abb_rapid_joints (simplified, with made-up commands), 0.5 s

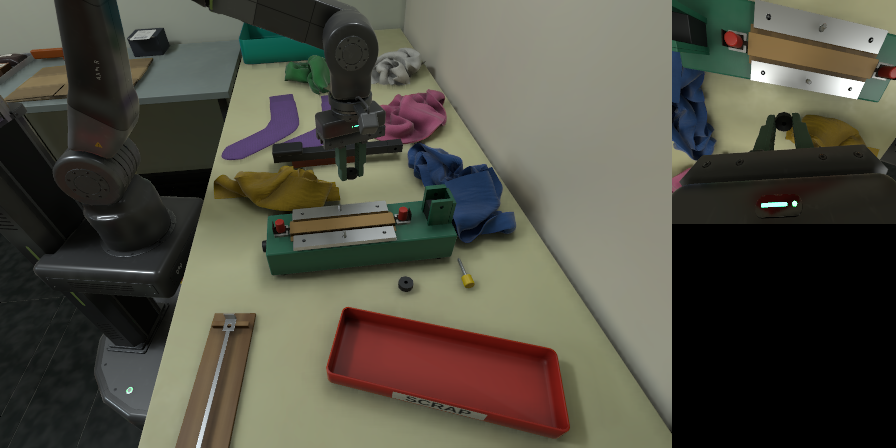R joints -10 30 82 0 68 -107, 555 18 121, 0 -1 -100, -89 -45 0, 23. Torso joints 329. Base. Camera 597 -527 529, -10 70 -71, 99 10 -4
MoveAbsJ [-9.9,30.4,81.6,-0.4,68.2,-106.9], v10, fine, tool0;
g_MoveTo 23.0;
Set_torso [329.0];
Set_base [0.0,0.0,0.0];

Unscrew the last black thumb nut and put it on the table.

MoveAbsJ [-16.8,36.0,79.1,0.1,65.2,-59.3], v200, fine, tool0;
g_MoveTo 0.0;
